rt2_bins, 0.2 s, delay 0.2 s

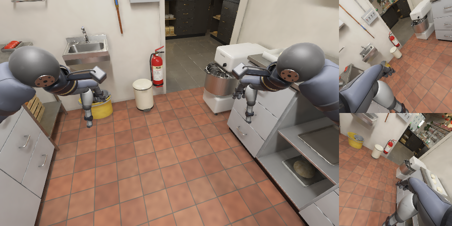R 532 -234 1121, 0 0 -100, 100 0 0, 96, tips 15 -12 123, 21 106 124, 4 106 125, -13 107 122, -28 104 102. L 514 230 1121, 0 0 -100, -100 0 0, 96, tips 15 12 123, 21 -106 124, 4 -106 125, -12 -107 122, -28 -104 102. Base. Head 0 42. Camera 134 0 1451, 74 0 -67, 0 -100 0

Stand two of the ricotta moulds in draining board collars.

0 128 127 128 128 128 126 0 128 128 128 128 128 128 128 128 128 128 128 128 128 128 128 128 127 128 128 128 128 0 128 128 128 128 128 128 128 128 128 128 128 128 128 128 128 148 127 112 128 128
